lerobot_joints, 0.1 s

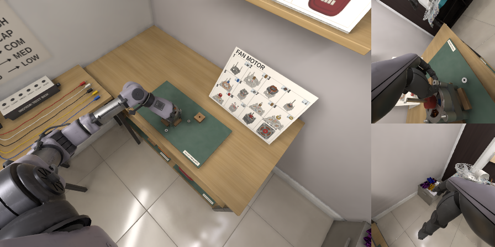R joints -3 7 135 -21 -100 67, 403 -362 247, 31 13 -94, 38 -92 0, 96, tips 15 -12 123, 26 105 124, 5 106 125, -16 106 122, -40 102 103. L joints -4 45 101 83 -65 -86, 449 377 104, 37 -5 -93, -17 98 -12, 1, tips 13 -36 123, 22 -60 125, 5 -44 65, -12 -41 57, -27 -39 53. Torso joints 480. Base. Head 43 63. Camera 206 43 834, 33 31 -89, 68 -73 0
{"right_j1.pos": -2.9, "right_j2.pos": 6.9, "right_j3.pos": 134.6, "right_j4.pos": -21.4, "right_j5.pos": -100.1, "right_j6.pos": 66.5, "right_grip.pos": 100, "right_thumb_x.pos": 15.0, "right_thumb_y.pos": -12.0, "right_thumb_z.pos": 123.1, "right_index_x.pos": 25.9, "right_index_y.pos": 105.4, "right_index_z.pos": 124.4, "right_middle_x.pos": 5.0, "right_middle_y.pos": 106.2, "right_middle_z.pos": 125.3, "right_ring_x.pos": -16.1, "right_ring_y.pos": 106.2, "right_ring_z.pos": 121.7, "right_little_x.pos": -39.7, "right_little_y.pos": 102.0, "right_little_z.pos": 103.2, "left_j1.pos": -3.8, "left_j2.pos": 44.5, "left_j3.pos": 101.2, "left_j4.pos": 83.4, "left_j5.pos": -64.5, "left_j6.pos": -86.1, "left_grip.pos": 1, "left_thumb_x.pos": 13.5, "left_thumb_y.pos": -36.2, "left_thumb_z.pos": 123.2, "left_index_x.pos": 21.6, "left_index_y.pos": -59.7, "left_index_z.pos": 124.9, "left_middle_x.pos": 5.0, "left_middle_y.pos": -43.8, "left_middle_z.pos": 64.5, "left_ring_x.pos": -11.6, "left_ring_y.pos": -40.7, "left_ring_z.pos": 56.9, "left_little_x.pos": -27.4, "left_little_y.pos": -38.5, "left_little_z.pos": 52.9, "t1.pos": 480.5, "forward.pos": 0.0, "left.pos": 0.0, "turn_left.pos": 0.0, "pan.pos": 43.2, "tilt.pos": 63.1}

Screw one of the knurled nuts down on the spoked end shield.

{"right_j1.pos": -3.1, "right_j2.pos": 7.0, "right_j3.pos": 134.7, "right_j4.pos": -21.3, "right_j5.pos": -100.2, "right_j6.pos": 66.6, "right_grip.pos": 100, "right_thumb_x.pos": 15.0, "right_thumb_y.pos": -11.9, "right_thumb_z.pos": 123.1, "right_index_x.pos": 25.9, "right_index_y.pos": 105.4, "right_index_z.pos": 124.4, "right_middle_x.pos": 5.0, "right_middle_y.pos": 106.2, "right_middle_z.pos": 125.3, "right_ring_x.pos": -16.1, "right_ring_y.pos": 106.2, "right_ring_z.pos": 121.8, "right_little_x.pos": -39.7, "right_little_y.pos": 102.0, "right_little_z.pos": 103.2, "left_j1.pos": 3.9, "left_j2.pos": 42.4, "left_j3.pos": 92.9, "left_j4.pos": 88.5, "left_j5.pos": -79.8, "left_j6.pos": -100.7, "left_grip.pos": 0, "left_thumb_x.pos": 17.6, "left_thumb_y.pos": -51.4, "left_thumb_z.pos": 117.8, "left_index_x.pos": 20.5, "left_index_y.pos": -43.5, "left_index_z.pos": 118.4, "left_middle_x.pos": 5.0, "left_middle_y.pos": -44.8, "left_middle_z.pos": 62.7, "left_ring_x.pos": -11.4, "left_ring_y.pos": -40.8, "left_ring_z.pos": 56.6, "left_little_x.pos": -27.2, "left_little_y.pos": -39.0, "left_little_z.pos": 51.8, "t1.pos": 480.4, "forward.pos": 0.0, "left.pos": 0.1, "turn_left.pos": 0.0, "pan.pos": 43.2, "tilt.pos": 63.1}
